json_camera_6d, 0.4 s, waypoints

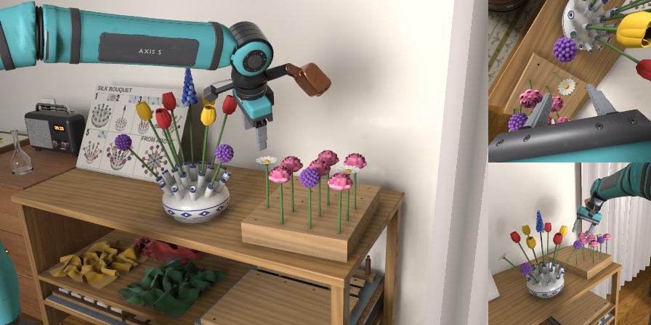R 24 -64 1125, 8 69 72, -38 -64 66, 66. Base. Camera 570, -6 -94 -34
{"arm": {"position": [0.024, -0.064, 1.125], "rotation": [-0.922, 0.325, -0.211, -0.379, -0.644, 0.664], "gripper": 0.066}, "base": [0.000, 0.000, 0.000]}

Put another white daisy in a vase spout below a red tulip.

{"arm": {"position": [0.054, -0.028, 1.165], "rotation": [-0.963, 0.241, -0.117, -0.238, -0.563, 0.791], "gripper": 0.066}, "base": [0.000, 0.000, 0.000]}
